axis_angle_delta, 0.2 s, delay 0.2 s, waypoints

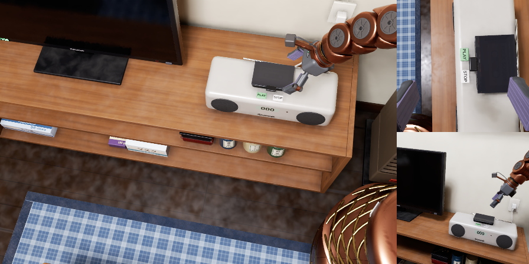R 601 97 259, 37 38 -85, 71 -71 -1, 96. Camera 186 600 1329, 35 -18 -92, -56 -83 -5

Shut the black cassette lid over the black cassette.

position: -0.1 0.1 0.0; rotation: -0.29 -0.90 0.32 0.5
